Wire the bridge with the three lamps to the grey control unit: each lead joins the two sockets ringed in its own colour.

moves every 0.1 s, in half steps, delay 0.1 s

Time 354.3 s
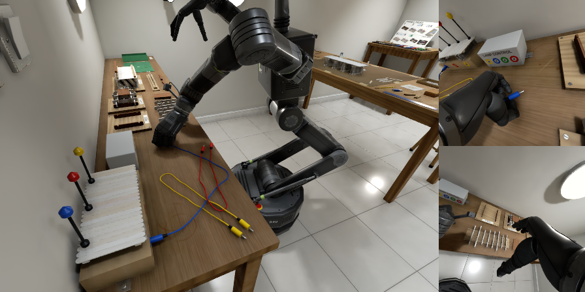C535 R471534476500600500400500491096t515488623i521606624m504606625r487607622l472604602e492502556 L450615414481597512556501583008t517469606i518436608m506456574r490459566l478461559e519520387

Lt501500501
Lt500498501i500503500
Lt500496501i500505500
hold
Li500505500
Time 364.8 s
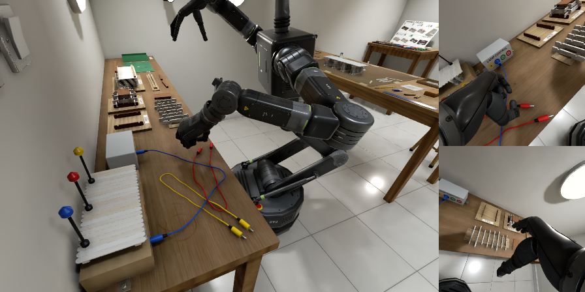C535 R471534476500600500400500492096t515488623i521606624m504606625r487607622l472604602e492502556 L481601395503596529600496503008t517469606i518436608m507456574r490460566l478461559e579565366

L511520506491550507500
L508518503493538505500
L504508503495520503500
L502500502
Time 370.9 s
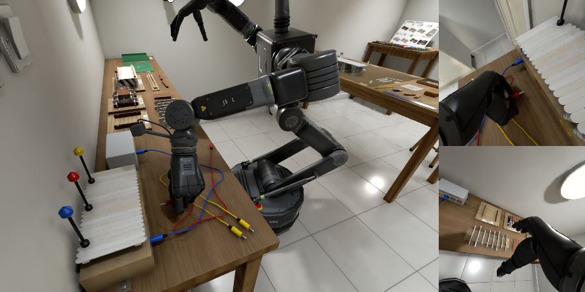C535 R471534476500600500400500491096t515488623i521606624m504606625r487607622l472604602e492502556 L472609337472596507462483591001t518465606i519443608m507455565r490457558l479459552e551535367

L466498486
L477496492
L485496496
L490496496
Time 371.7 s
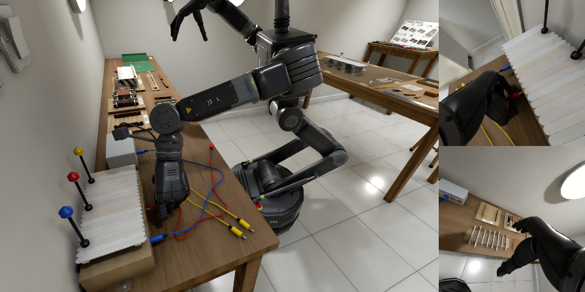C535 R471534476500600500400500491096t515488623i521606624m504606625r487607622l472604602e492502556 L465609334471596507463482591001t518465606i519443608m507455565r490457558l479459552e543533370

hold
hold
L497496504
L495496503t501494497i501506497r500501501l500500501
L491496503t502490495i502510495
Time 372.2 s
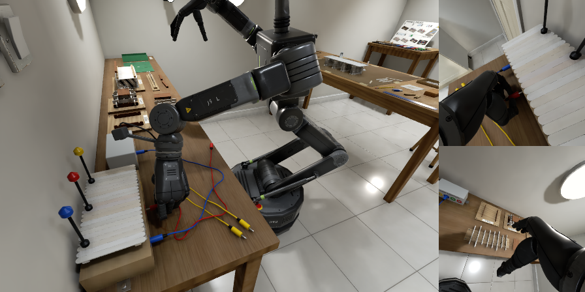C535 R471534476500600500400500491096t515488623i521606624m504606625r487607622l472604602e492502556 L464609334471595507463482591001t517465606i519443608m507455565r490457558l479459552e542533370

L489494502t503485491i503514491m500500499r499500500l500500499
L488494502t503483490i503516489m500500498r499499498
L486494500t503482489i503518488
L484496498t503480488i505520487l500499499
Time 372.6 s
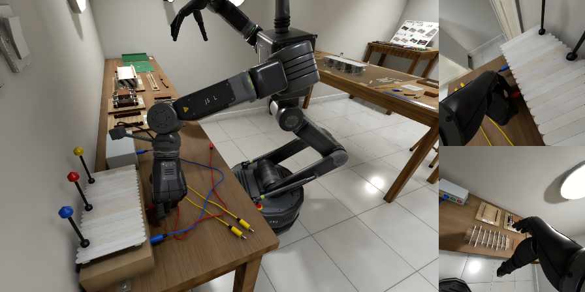C535 R471534476500600500400500491096t515488623i521606624m504606625r487607622l472604602e492502556 L463609334471596507462482591000t518463605i519443607m507455564r490457557l478459552e540533371

L482494497t504478486i505521484m500500499
L480494497
L478494497
L478494499t505479486i505522484
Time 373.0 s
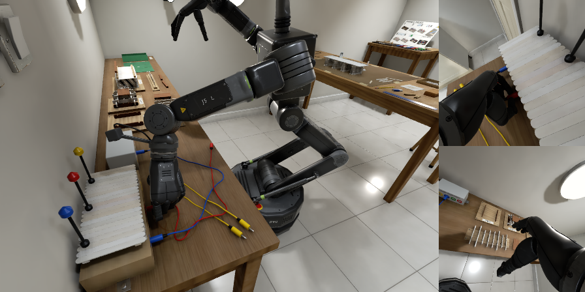C535 R472533476500600500400500491096t515488623i521606624m504606625r487607622l472604602e492502556 L462609333471596507462482591000t516463605i519443607m507455563r490457556l478458551e538533372

L482494499
L494494501
L500496502
L500496502
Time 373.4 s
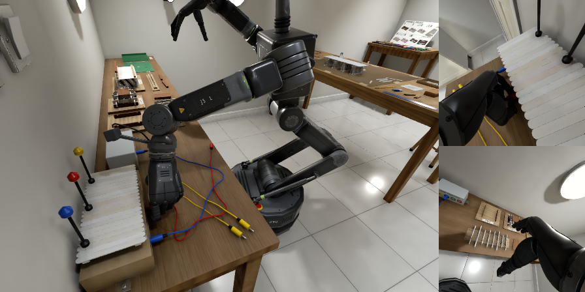C535 R472534476500600500400500492096t515488623i521606624m504606625r487607622l472604602e492502556 L461609333471595506462482591000t516463605i519443607m507455563r490457556l478458551e538533371

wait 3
Lt502488493i503512493
Lt499500500i500501500
Lt500501500i500499500
Lt500502500i500499500
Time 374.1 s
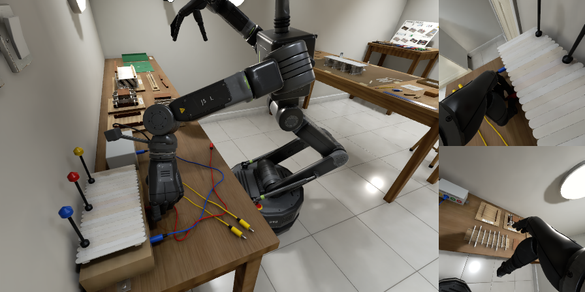C535 R471534476500600500400500492096t515488623i521606624m504606625r487607622l472604602e492502556 L461609333471595507462482591001t516464605i518442608m507455563r490457556l478458551e538533371

Lt501502500i500499499
Lt501503500i500498499
Lt501505501i500495500m500501504r500500502l501502502
Lt501503501m500502507r501503504l500501503
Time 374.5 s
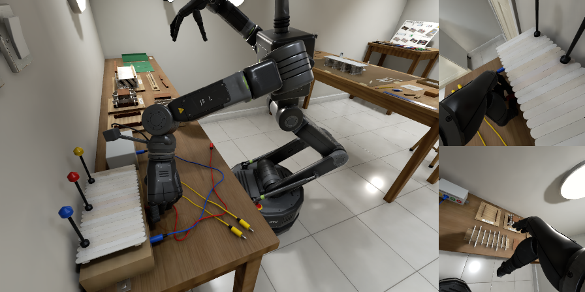C535 R471534476500600500400500492096t515488623i521606624m504606625r487607622l472604602e492502556 L460609333471595507463482591006t517468605i518439607m507456564r490457557l478458551e538533371

Lm500502507r500502506l501502506
Lm499500506r500500504l500501504
L506486501i499500500m499499505r500500504
L512468500l500500502
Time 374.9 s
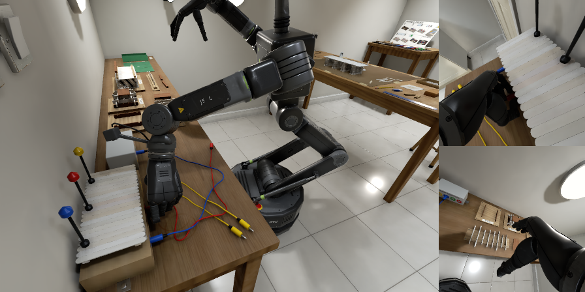C535 R471534476500600500400500492096t515488623i521606624m504606625r487607622l472604602e492502556 L461608333471595507463482591008t517469606i518436608m506457572r490459563l478460557e539533371

L523456508498504500500i500501500r500500502
L534456526498514500500r500500502
L542464543498528502500l501500501
L542472553496544501500
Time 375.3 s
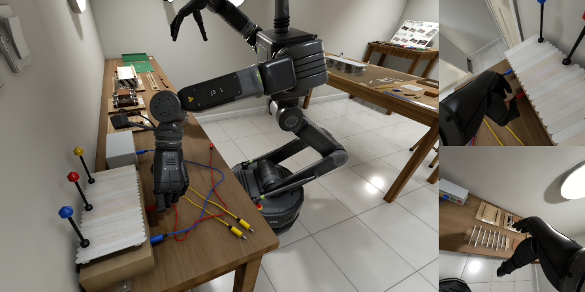C535 R471534476500600500400500491096t515488623i521606624m504606625r487607622l472604602e492502556 L466601336471596508469483593008t517469606i518436608m506456574r490459565l478460558e546531369

L539480563495556503500
L537484573495560503500l500501501
L536488581495560503500
L537490589493562503500e572622503
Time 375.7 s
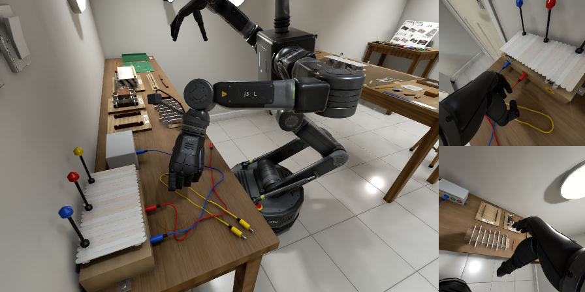C535 R471534476500600500400500491096t515488623i521606624m504606625r487607622l472604602e492502556 L475597351474595516512487598008t517469606i518436608m506456574r490460566l479461559e570550364

L536492591493560503500
L540494593494560501500
L537496597496560501500
L533500596496560501500
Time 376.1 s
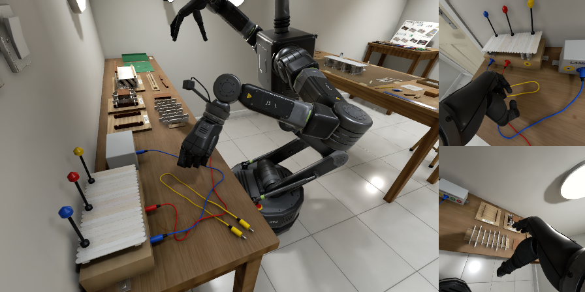C535 R471534476500600500400500492096t515488623i521606624m504606625r487607622l472604602e492502556 L483596370481596521552492585008t517469606i518436608m506456574r490460566l479461560e580569367

L532504594495562503500
L530508590495562503500
L529510588496562501500e534532517
L526512581496562501500e526520514
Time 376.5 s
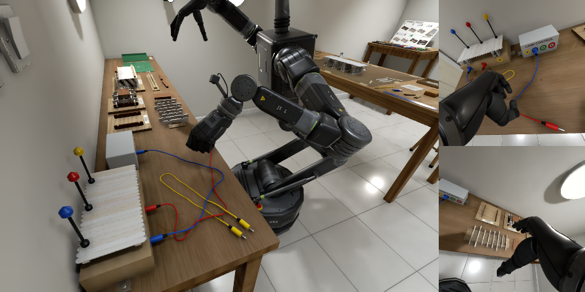C535 R471534476500600500400500491096t515488623i521606624m504606625r487607622l472604602e492502556 L489598386488596524580496559008t517469606i518436608m506456574r490460566l479461560e586577371

L521514570496560501500
L517518559495560503500
L513522549495558503500
L511526536495556503500
